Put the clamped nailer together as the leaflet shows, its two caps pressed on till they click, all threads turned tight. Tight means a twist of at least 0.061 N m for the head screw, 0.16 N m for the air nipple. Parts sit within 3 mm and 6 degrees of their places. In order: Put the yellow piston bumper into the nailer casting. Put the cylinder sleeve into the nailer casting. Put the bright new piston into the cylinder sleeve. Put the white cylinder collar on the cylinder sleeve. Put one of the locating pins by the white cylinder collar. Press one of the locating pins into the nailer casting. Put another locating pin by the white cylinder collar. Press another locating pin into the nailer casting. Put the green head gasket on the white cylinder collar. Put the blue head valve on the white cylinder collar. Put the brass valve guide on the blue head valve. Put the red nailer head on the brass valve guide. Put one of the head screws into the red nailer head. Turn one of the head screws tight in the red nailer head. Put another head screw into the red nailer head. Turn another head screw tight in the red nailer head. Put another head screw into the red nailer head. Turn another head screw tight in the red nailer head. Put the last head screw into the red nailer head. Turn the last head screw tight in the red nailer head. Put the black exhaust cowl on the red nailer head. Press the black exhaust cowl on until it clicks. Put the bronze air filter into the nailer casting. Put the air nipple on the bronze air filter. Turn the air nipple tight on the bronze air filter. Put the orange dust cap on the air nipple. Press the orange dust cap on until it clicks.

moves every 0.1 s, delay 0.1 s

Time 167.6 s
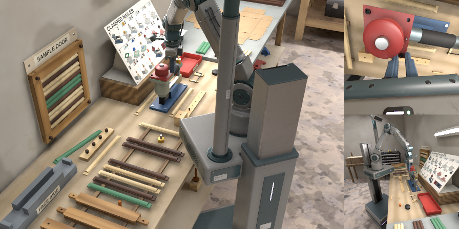C536 R500751668500600500505500600013e522636604

R499500502500442500500e512497510
R499500502500442500500
R498500502500443500500
R499500502500451500487
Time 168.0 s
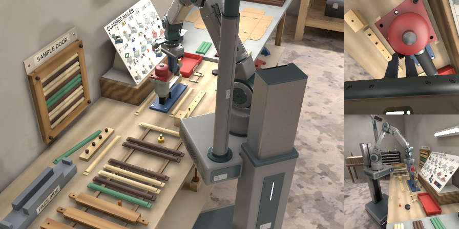C536 R500751669500600500429500571013e527634608

R500500500500489500500
R501500499500530500500e492501493
R502500498500553500500
R502500498500558500500
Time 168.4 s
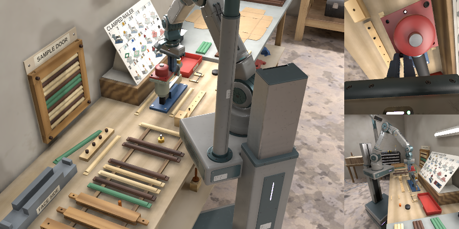C536 R500751669500600500430500571007e529634610

R501500498500558500500e486503488
R500500498500557500500
R500500498500557500500
R499500499500550500510e486504489
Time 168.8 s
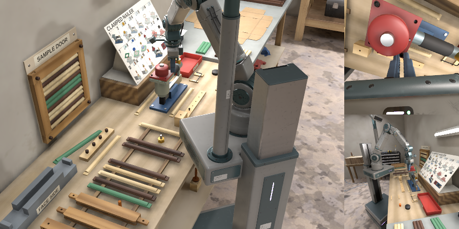C536 R500751668500600500506500600007e523636605

R500500500500511500505
R500500501500469500500
R501501503500447500500
R500501503500443500500e513496510
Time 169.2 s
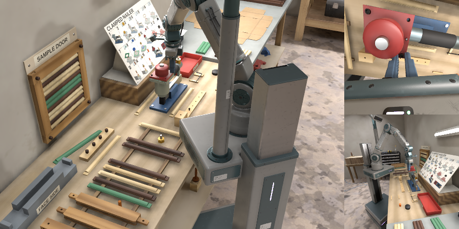C536 R500751668500600500505500600012e522636604

R499500502500442500500
R499500502500442500500
R499500502500443500500e512497509
R499499501500450501488
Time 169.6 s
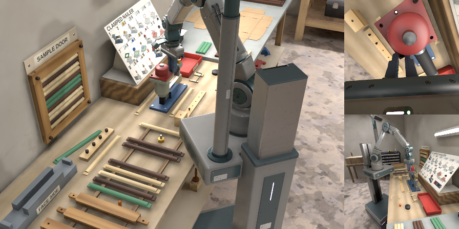C536 R500751669500600500429500571012e528635609

R499499500500489501500
R502500499500531500500
R502500499500553500500e486502489
R502500498500558500500
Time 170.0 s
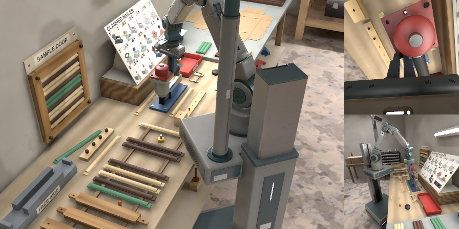C536 R500751669500600500430500571007e529634610

R501500498500558500500
R501500498500557499500
R500500498500557499500e484505488
R500500499500550500510
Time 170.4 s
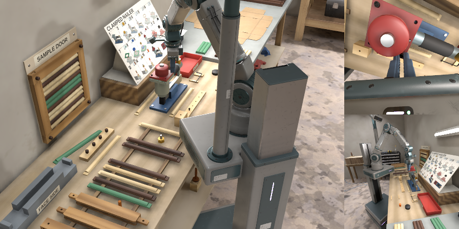C536 R500751668500600500506500600007e523635605

R500500500500511500505
R501500502500469500500e507498505
R501500502500447500500
R500500502500443500500
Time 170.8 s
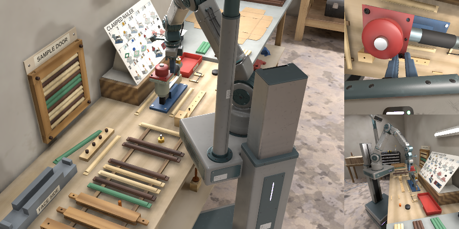C536 R500751668500600500505500600012e522636604

R499499502500443500500
R499499502500442500500e512497509
R499500502500442500500
R498500502500450500488
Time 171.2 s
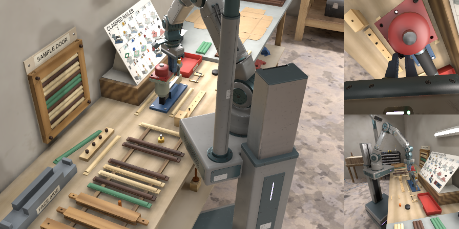C536 R500751669500600500429500571012e527635608

R500500501500488500500
R501499499500528500500
R502499498500550500500e488501490
R501499498500554500500
